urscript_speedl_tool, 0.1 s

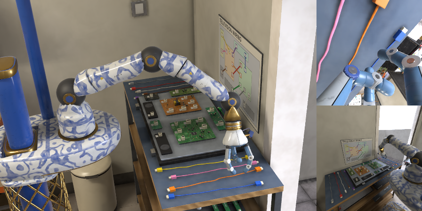R 229 1015 1303, 6 90 -43, 18 -43 -89, 35, tips 0 29 102, 21 12 147, -21 12 146. Base. Camera 1053, -3 49 87, 100 6 0

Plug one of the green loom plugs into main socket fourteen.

speedl(in_tool([0.007, -0.003, -0.083, 0.29, 0.15, -1.07]), a=5)
rq_move(191)
set_thumb([0.000, 0.000, 0.000])
set_index([0.000, 0.000, 0.000])
set_middle([0.000, 0.000, 0.000])
set_base([0.000, 0.000, 0.00])
